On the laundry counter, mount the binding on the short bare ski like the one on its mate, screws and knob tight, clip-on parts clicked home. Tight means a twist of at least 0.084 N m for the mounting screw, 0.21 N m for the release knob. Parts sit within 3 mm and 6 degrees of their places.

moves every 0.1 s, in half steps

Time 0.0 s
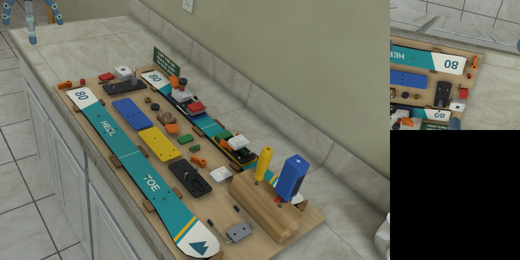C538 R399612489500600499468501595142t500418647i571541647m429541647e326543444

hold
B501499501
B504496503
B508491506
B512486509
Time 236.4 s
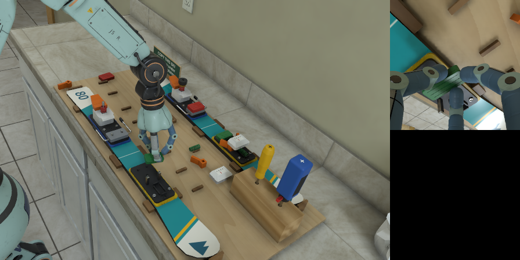C538 R499666434519598490584479450022t500481646i513508644m482513647e424550420

R578542561504504490500t500504499i499500500m505496497
R549552541504502493500i498499499m506494496
R521552516503500494500t500505498i497498499m507493496
R504534504t500506498i496498499m508492496
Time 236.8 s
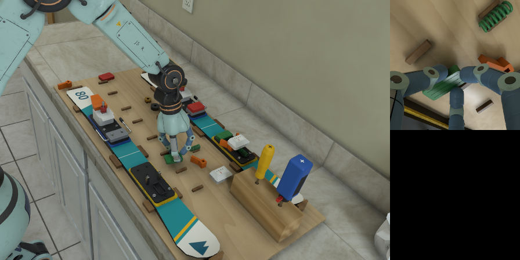C538 R510676443523597491582476448020t500482646i512507643m482513646e436558426

R500516500t500505498i498499499m507493496
R500506500t500502499i503501501m504495498
R500506500t500503499i502501501m505495498
Rt500504498i501500501m506494497
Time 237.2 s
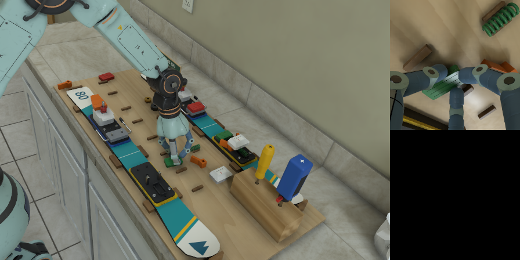C538 R510678443524597492582475448020t500481646i512507643m482513646e437558426

Rt500506498i499499500m507493497
Rt500506497i497498499m508493496
Rt500507497i496498498m509492495
Rt500505498i498498499m507494497
Rt500502500i499499500m503498499
Rt500499500i502501500m499501500
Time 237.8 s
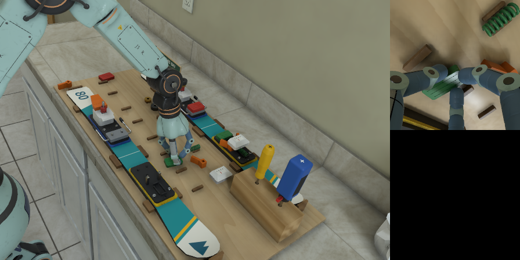C538 R510678443524597491582475448020t500481646i511507643m482513646e437558426

Rt500497500i504502501m497502500
Rt500495500i506503501m495503501
Rt500488500i513507502m489505501
Rt500488500i512507502m487504501
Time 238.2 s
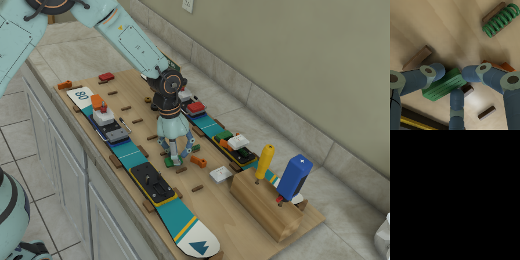C538 R510678443524597492582475448030t500477646i517510644m478515646e437558426

Rt500488501i510505502
Rt500489502m499499500
Rt500490502m503498500
Rt500490502
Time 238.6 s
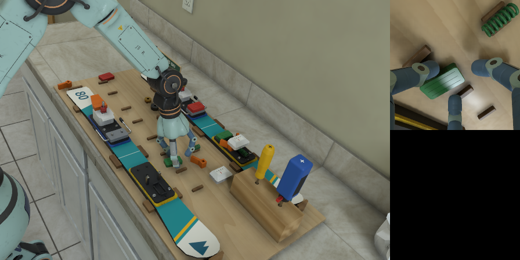C538 R511678443524597492582475448046t500471645i526515646m471517646e437558426

R499502499t500491503
R499498499t500491503
R499488496503504511500t500492503
R499480493507506521500
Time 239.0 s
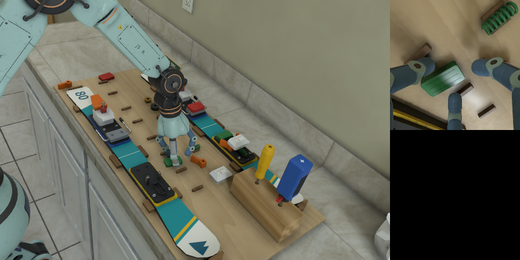C538 R510677443521598492582478447049t500463647i526515646m473516646e437558425

R501478493510506527500t500501500
R500482494511506526500t500506499
R499488496508504520500t500507499
R500494497506502514500
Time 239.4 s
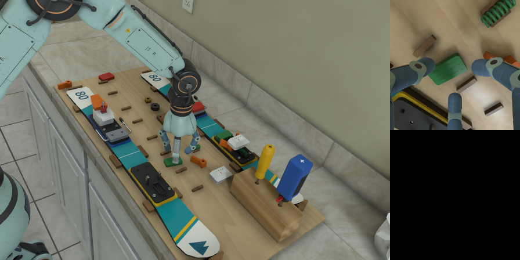C538 R510673442503600499582497443047t500467647i526515646m473516646e440560423

hold
R500500500
hold
hold
R500508500
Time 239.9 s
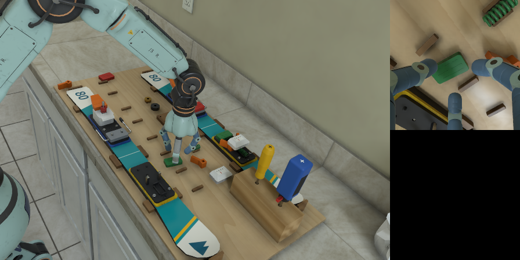C538 R510673442500600500582500442046t500469647i526515646m473516646e441561423

R500518500
R497522500500498500500
R497522500
R499520501
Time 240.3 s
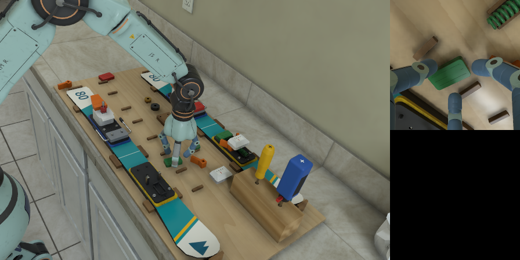C538 R509677442500600500582500443046t500469647i526515646m473516646e443562423

R499518501
R500512500
R500506500
hold
